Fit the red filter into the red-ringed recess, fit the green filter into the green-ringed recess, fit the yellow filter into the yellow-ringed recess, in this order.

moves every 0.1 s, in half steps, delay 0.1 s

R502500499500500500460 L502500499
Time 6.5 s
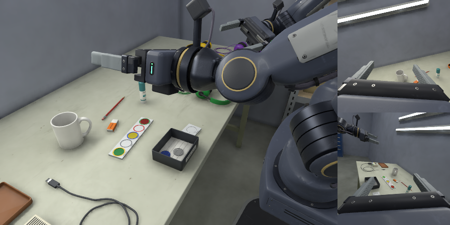C535 R550561436410507457458463583110e646495440 L478541352417507556555529578110e591493306

R485506495500502494460
R463518487500506483460
R443526482499510477500
R437532478500512474460
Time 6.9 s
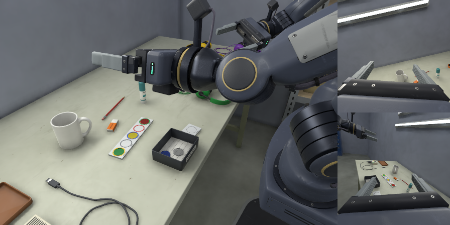C535 R543564434410516460457467584086e644495441 L479541352417507556555529578110e591493306

R433536477500512474460
R429540479500510474473
R424544476500510472500 L500498500
R419550474500512472500
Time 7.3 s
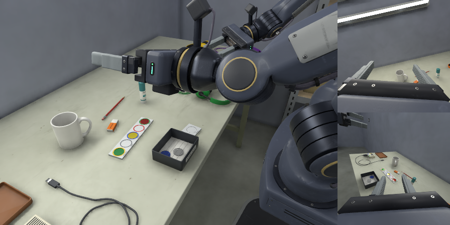C535 R528573430412533467458476588045e633496445 L478541352417507556555529578110e591493306

R418554472500512474500
R415560471500510474500
R416562473500510474500
R419566474500512474500
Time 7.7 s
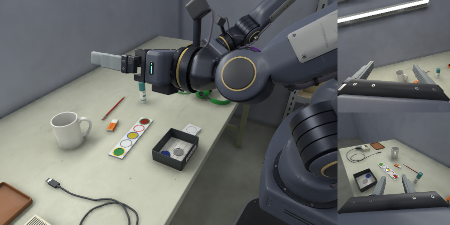C535 R510585425417549473461484591045e614501448 L478541352417507556555529578110e591493306

R421570475500512474500
R427572478500510474500
R437568482500510474500
R444568483500512474500
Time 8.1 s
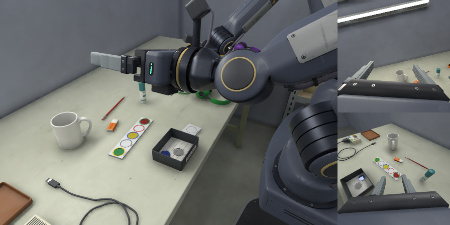C535 R494600420426564479465491593045e594509447 L478541352417507556555529578110e591493306

R449566486500512474500
R455566485500510474500
R462562491499510475500
R468560491499510475500
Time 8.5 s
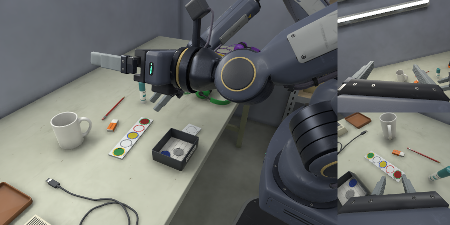C535 R484614417438577484472498596045e580522449 L478541352417507556555529578110e591493306

R478544494501508480500
R492520497
L504498499
hold
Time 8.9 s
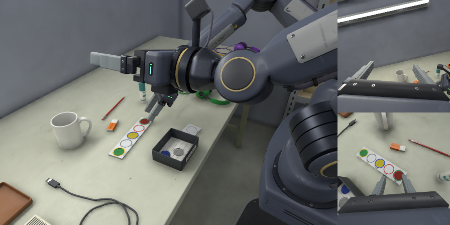C535 R481620416445582486475500597045e575528448 L478541352417507556555529578110e591493306

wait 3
R503496501
hold
hold
R500500500
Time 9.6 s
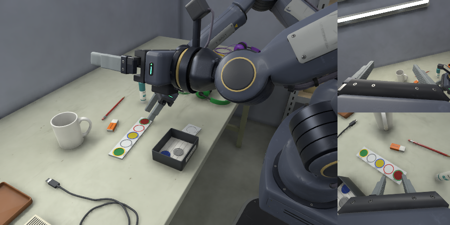C535 R482619417445582486475500597045e575528448 L478541352417507556555529578110e591493306

R486508503
R474520506
R472530507
R481534506
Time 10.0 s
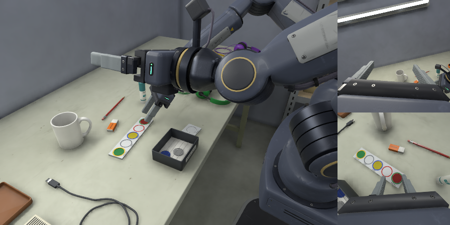C535 R477623417445582486475500597045e572533449 L478541352417507556555529578110e591493306

R489530504
R497522503
R503510501
hold
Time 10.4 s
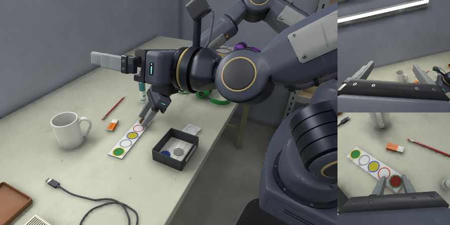C535 R475627418444582486475500597045e570536449 L478541352417507556555529578110e591493306

R504510500499500498480
hold
hold
hold
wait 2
